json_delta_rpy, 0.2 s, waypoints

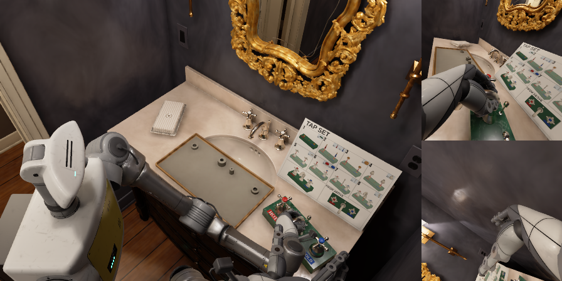R 580 -149 688, 50 86 -13, 86 -51 -3, 104, tips 9 -10 133, 25 112 135, 7 113 135, -11 113 131. L 724 204 144, 64 44 -63, 55 -84 -2, 13, tips 16 -37 133, 25 -65 134, 7 -66 135, -11 -60 132. Base. Camera 402 -435 1288, -1 67 -74, 100 0 -1

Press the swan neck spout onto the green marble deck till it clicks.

{"right": {"position": {"x": 3.6, "y": 1.3, "z": -0.5}, "rotation": {"roll": -0.2, "pitch": 0.1, "yaw": 0.0}}, "left": {"position": {"x": 0.5, "y": 4.3, "z": -10.3}, "rotation": {"roll": -0.6, "pitch": 1.2, "yaw": 0.0}, "grip": 0.01, "thumb": {"thumb_x": 2.0, "thumb_y": -25.5, "thumb_z": -9.5}, "index": {"index_x": -2.8, "index_y": 13.9, "index_z": -5.0}, "middle": {"middle_x": -0.5, "middle_y": 11.7, "middle_z": -4.3}}, "base": {"forward": 0.0, "left": 0.1, "turn_left": 0.0}}
